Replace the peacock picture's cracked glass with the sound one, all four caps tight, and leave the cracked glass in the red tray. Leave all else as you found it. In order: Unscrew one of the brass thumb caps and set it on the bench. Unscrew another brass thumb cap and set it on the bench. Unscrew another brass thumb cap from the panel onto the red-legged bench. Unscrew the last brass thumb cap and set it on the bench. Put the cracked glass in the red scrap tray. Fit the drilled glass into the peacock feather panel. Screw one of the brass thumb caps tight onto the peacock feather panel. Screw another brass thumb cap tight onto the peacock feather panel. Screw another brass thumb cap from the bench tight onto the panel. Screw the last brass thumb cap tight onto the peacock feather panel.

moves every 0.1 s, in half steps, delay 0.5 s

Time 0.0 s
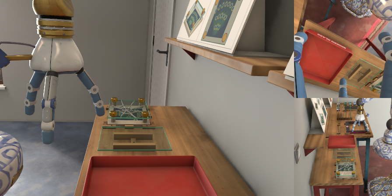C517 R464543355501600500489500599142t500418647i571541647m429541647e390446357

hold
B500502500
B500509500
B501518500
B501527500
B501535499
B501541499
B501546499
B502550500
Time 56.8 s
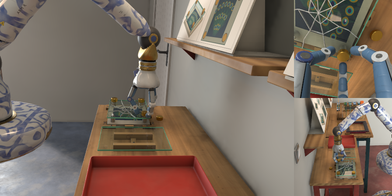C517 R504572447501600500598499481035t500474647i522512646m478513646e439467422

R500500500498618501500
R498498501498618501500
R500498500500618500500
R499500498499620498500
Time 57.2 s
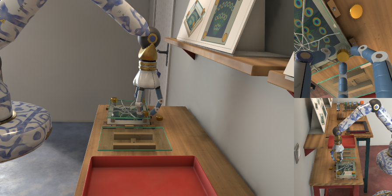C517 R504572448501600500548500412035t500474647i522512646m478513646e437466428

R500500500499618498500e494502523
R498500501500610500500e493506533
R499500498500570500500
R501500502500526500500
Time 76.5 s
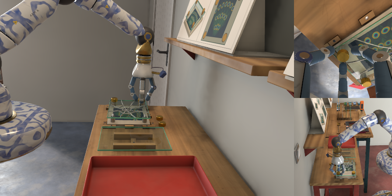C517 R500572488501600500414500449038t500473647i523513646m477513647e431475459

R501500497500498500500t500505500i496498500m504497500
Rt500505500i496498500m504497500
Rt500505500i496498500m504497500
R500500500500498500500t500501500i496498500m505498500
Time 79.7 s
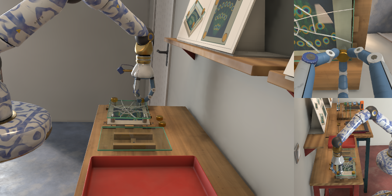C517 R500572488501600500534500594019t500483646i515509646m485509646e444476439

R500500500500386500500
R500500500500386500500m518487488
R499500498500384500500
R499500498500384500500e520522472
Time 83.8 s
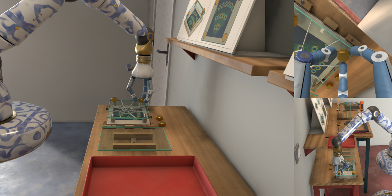C517 R500572488501600500597499524034t500475646i522513646m478512646e441474443

R499498498500618500500
R499498498499618498500
R500500500499616498500
R500500500500618500500
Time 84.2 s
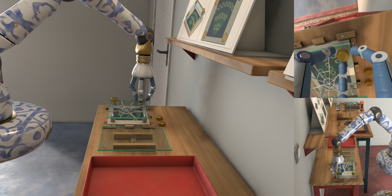C517 R500572488501600500575500434034t500475646i522513646m478512646e437474448

R500500500500618500500
R498500501500618500500
R498500501500610500500
R500500500500570500500
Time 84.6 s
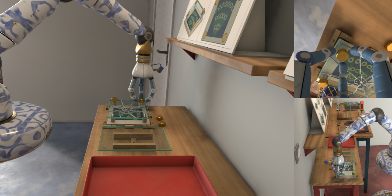C517 R499572488501600500499500400034t500475646i522513646m478512646e434474454

hold
hold
hold
Rt500504500i496498500m503498500
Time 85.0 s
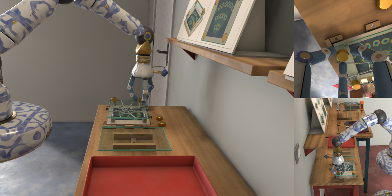C517 R499572488501600500424501435034t500475646i522513646m478512646e431475459

Re495504511
Rt500504500i496498500m503498500
R498500501500498500500t500504500i496498500m504498500
Rt500504500i496498500e497504507
R502500499500494500500t500504500i496498500m504498500
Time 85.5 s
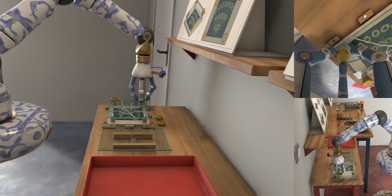C517 R499572488501600500412501452034t500475646i522513646m478512646e430476461

R500500500500474500500t500499500i496497500m501499500
R500500500500446500500t500505498i493495497m507496497
R500502500500418500500t500512494i486491491m514492492
R500500500500394500500t500516493i483489489m518490490
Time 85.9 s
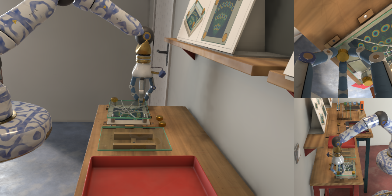C517 R499572488501600500412501452026t500479646i518511646m481511646e429476463

R500500500500386500500t500516492i482488488m519490489
R500498500500384500500
R500498500500382500500i483487489
R499500498500382500500
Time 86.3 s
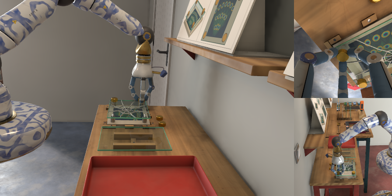C517 R499572488501600500424501435022t500480647i515510647m483509646e429476462

R499498498500384500500
R497498499500384500500
R499498498501382502500
R499500498501384502500
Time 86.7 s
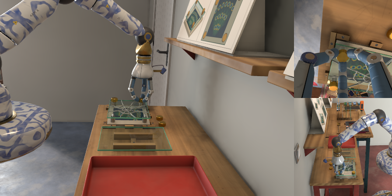C517 R500572488501600500494500400018t500482646i514509646m484508646e432475457

R499500498500384500500
R499498498500382500500
R499500498498384501500
R499500498500384500500
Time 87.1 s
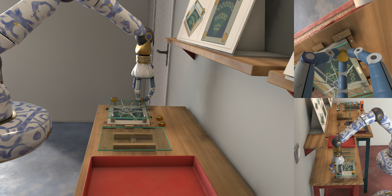C517 R500572488501600500572499430018t500482646i514509646m485508645e435474452

R501498497500382500500
R501498497500382500500
R501500497500384500500i483486488m518491490
R501500497500384500500
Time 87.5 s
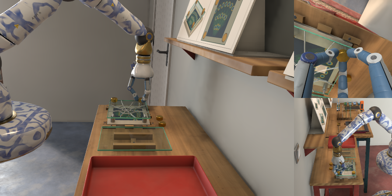C517 R499572488501600500600499509018t500482646i514509646m485508645e438474447

R501500497500384500500
R501500497500382500500
R501500497500382500500
R502500499500382500500
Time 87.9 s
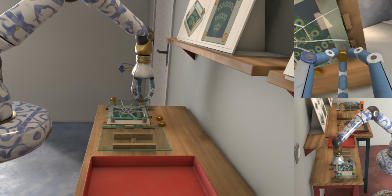C517 R499572488501600500559499581018t500482646i514509646m485508646e442474442

R500500500500384500500
R500500500500382500500
R502500499500382500500
R502500499500384500500
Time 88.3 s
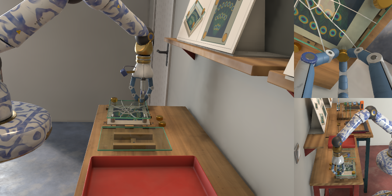C517 R499572488501600501477500597018t500483646i514509646m485509646e445476436

R500500500500384500500e522520471
R500500500500382500500
R500500500500382500500
R500500500500390500500
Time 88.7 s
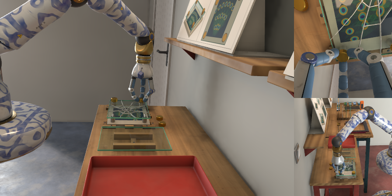C517 R499572488500600500411500546018t500483646i514509646m485509646e449479432

R500500500500430500500
hold
hold
hold
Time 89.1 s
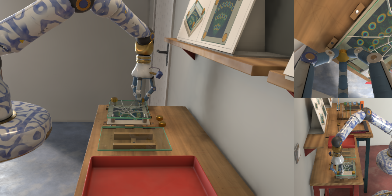C517 R500572488500600500407500463018t500483646i514509646m485509646e453483426

Rt500507497i491493495m509495496
R500498500t500501500i499500500m501500500
Rt500499500i501500500m499500500
R500498500500506500500t500499500i501500500m499501500
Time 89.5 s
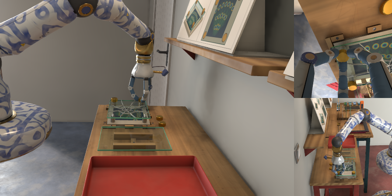C517 R500572488501600500438500421018t500483646i514509646m485509646e455485424

R499498498500528500500t500498499i502500499m499501499
R500500500500554500500t500498499i502501499m498501499
R500500500500584500500t500495500i505503500m496502500
R500498500502606499500t500495501m496502501e487486513
R499498498500616500500
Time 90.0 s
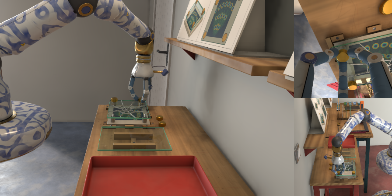C517 R500572488501600500437500422022t500481646i516510647m483510646e455485424

R500500500500618500500t500499500
R500500500500618500500m499501500
R500498500500618500500i501500500
R500498500500618500500m499500500
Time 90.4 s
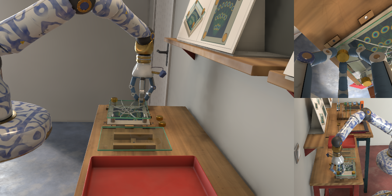C517 R500572488501600500413500450027t500478646i518511646m482511646e453483426

R500498500500618500500
R500500500500618500500
R500500500500616500500
R500500500500618500500
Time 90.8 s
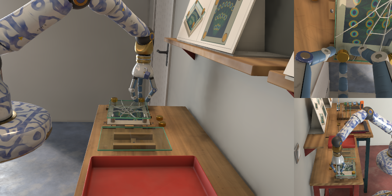C517 R500572488501600500409501542034t500475646i521513647m479513646e450480430

R500500500500618500500
R500498500500618500500
R500498500500618500500
R499500498500618500500
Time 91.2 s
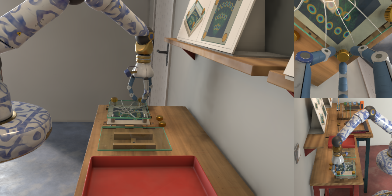C517 R500572488501600500473500596034t500475646i522513647m478512646e446477435

R500500500500618500500
R500498500500618500500
R500498500500618500500
R499500498500618500500
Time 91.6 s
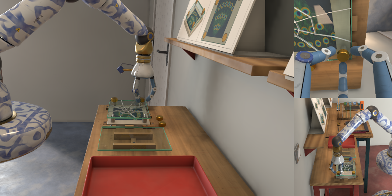C517 R500572488501600500556499583034t500475646i522513647m478512646e442475440

R500500500500618500500
R500500500500616500500
R500500500500616500500
R499500498500618500500e488500518
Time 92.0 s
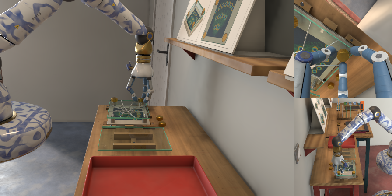C517 R500571488501600500599499511034t500475646i522513647m478512646e439474445

R500498500500618500500
R500498500500618500500
R500500500500618500500
R500500500500616500500
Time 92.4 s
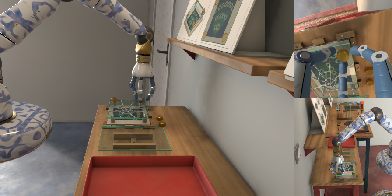C517 R499571488501600500573499432034t500475646i522513647m478512646e436474451

R500500500500616500500
R500500500499618498500
R499500498498610501500
R500498500500570500500
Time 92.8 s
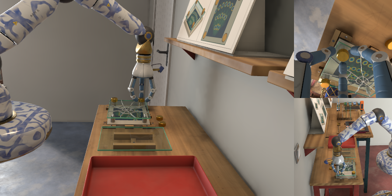C517 R499571488501600500495500400034t500475646i522513647m478512646e433474455

R500500500500526500500
hold
hold
Rt500502500i498499500m502499500
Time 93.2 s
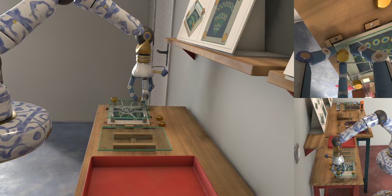C517 R499571488501600500421501438034t500475646i522513647m478512646e430475461

Rt500504500i496498500m504498500
R500500500500498500500
Rt500504500i496498500m504498500
R500500500500498500500t500504500i496498500m504498500
R500500500500494500500t500504500i496498500m504498500
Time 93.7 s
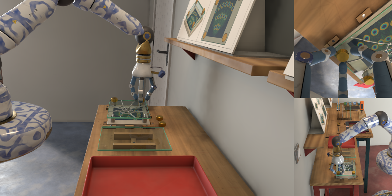C517 R499571488501600500410501456034t500475646i522513647m478512646e429476463

R500500500500472500500t500499500i496497500m504498500
R500500500500446500500t500501500i499499500m501499500
R500500500500418500500t500506497i492495495m509495495
R500500500500396500500t500513494i485491491m516492491
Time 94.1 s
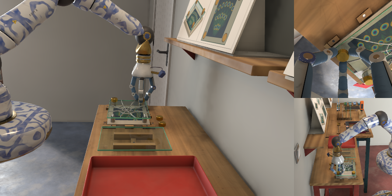C517 R499572488501600500411501455025t500480646i518510647m482510646e429476463

R500500500500384500500t500517492i481487487m521490487
R502500499500382500500m520490488
R502498499500382500500t500515493i482488489
R499498498500382500500
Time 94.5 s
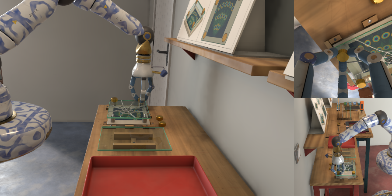C517 R499572488501600500427500432022t500480647i516510647m483509647e430476461

R499500498500382500500
R500498500501382502500
R500498500501384502500
R500500500500384500500
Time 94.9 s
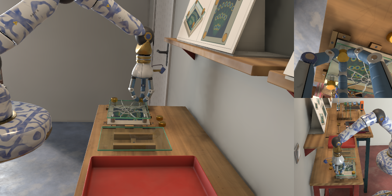C517 R499572488501600500501500400018t500482646i515509646m485508646e432475457

R500500500500384500500
R500498500501384502500
R499498498501382502500
R499500498500382500500
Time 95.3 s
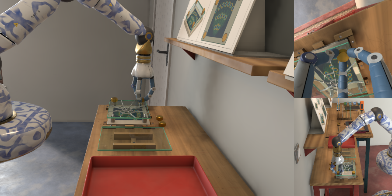C517 R499572488501600500570499428018t500482646i515509646m485508646e435474451

R499500498500382500500
R500500500500384500500
R500500500500382500500
R499500498500382500500
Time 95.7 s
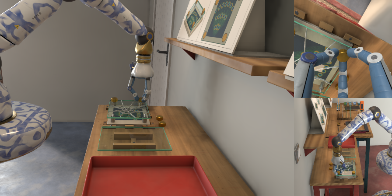C517 R500572488501600500599499516018t500482646i515509646m485508646e439474446

R499500498500384500500
R499498498500384500500i482487489
R499498498500382500500
R499500498500382500500
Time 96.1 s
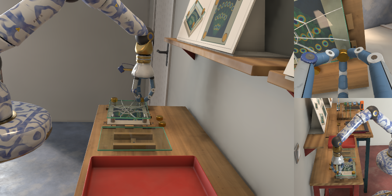C517 R500572488501600500552499586018t500483646i515509646m485508646e442474441

R499500498500382500500
R499500498500382500500
R499500498500384500500
R501500497500384500500
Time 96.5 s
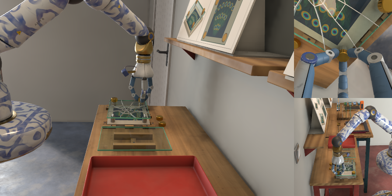C517 R500572488501600500469500595018t500483646i515509646m485508646e445476436

R501500497500382500500
R502500499500382500500
R500500500500382500500
R500500500500392500500
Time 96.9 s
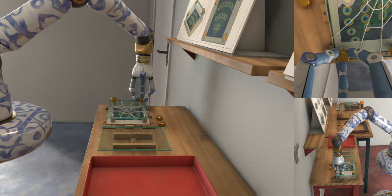C517 R499572488501600500408501538018t500483646i515509646m485508646e449479431

R501500497500430500500
hold
R500500500500496500500
hold
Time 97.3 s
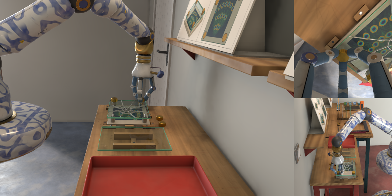C517 R500572488501600500411501455018t500483646i515509646m485508646e452482427

Rt500511495i486490492m515493492
Rt500504499i495497498m505497498
R502498499t500499500i501500500m499500500
R502498499500502500500t500499500i501501500m499500500
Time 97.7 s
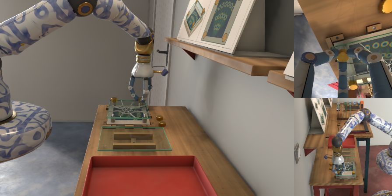C517 R499572488501600500437500423018t500483646i515509646m485508646e454485424

R500498500500506500500t500498500i501501500m499501500
R500498500500528500500t500498499i502501499m499501499
R500500500500554500500t500495500i505502500m496502500
R500500500500584500500m495503499
R499500498500606500500i504502500m496502500
R497498499500616500500t500498500i502501500
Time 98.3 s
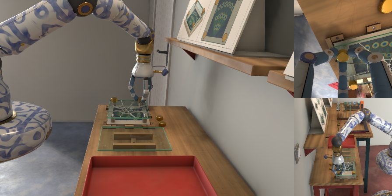C517 R500571488501600500436500423023t500481646i516510646m483510647e454485424

R500498500500618500500i501501500
R500498500500618500500
R500500500500616500500
R500500500500618500500
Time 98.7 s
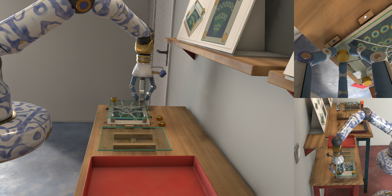C517 R500572488501600500408501461031t500476646i520511646m479512646e453483426

R500500500500618500500
R500498500498616501500
R500498500498616501500
R500500500500618500500
